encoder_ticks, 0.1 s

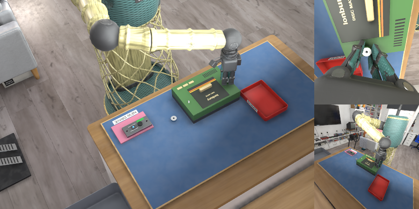R joints 103 15 71 90 -77 -76 -172, 760 97 102, 0 -1 -100, -89 46 0, 21. Torso joints 678. Camera 1655 -652 1429, -56 25 -79, 51 85 -9
3221,2224,2855,3067,1174,1188,86,21,678

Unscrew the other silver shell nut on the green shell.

3221,2222,2854,3066,1175,1189,86,35,678
